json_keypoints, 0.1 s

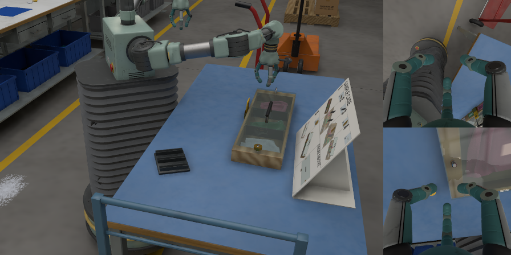R 610 -234 94, 0 -1 -100, -98 -20 1, 44, tips 0 -30 146, 26 15 146, -26 15 146. L 377 320 229, 0 0 -100, 97 24 0, 55, tips 0 36 146, 31 -17 147, -31 -17 146. Base. Camera -334 -1748 831, 31 81 -49, 94 -35 1
{"right": {"points": [610.4, -232.8, 214.1, 641.2, -227.5, 93.9, 578.3, -240.2, 94.4], "thumb": [0.0, -30.0, 146.4], "index": [25.9, 15.3, 146.3], "middle": [-26.2, 15.1, 146.5]}, "left": {"points": [377.7, 319.7, 349.3, 413.6, 328.7, 229.1, 340.9, 310.8, 229.4], "thumb": [0.0, 35.6, 146.4], "index": [30.5, -17.5, 146.8], "middle": [-30.9, -17.3, 146.4]}, "base": [0.0, 0.0, 0.000]}

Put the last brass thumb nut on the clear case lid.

{"right": {"points": [617.8, -197.1, 194.4, 643.6, -178.4, 74.4, 592.1, -216.1, 74.4], "thumb": [0.0, -30.1, 146.4], "index": [26.0, 15.4, 146.3], "middle": [-26.3, 15.0, 146.4]}, "left": {"points": [377.7, 319.8, 349.2, 413.7, 328.8, 229.1, 340.9, 310.8, 229.4], "thumb": [0.0, 35.3, 146.1], "index": [31.2, -18.0, 146.0], "middle": [-31.0, -17.3, 146.3]}, "base": [0.0, 0.2, 0.000]}
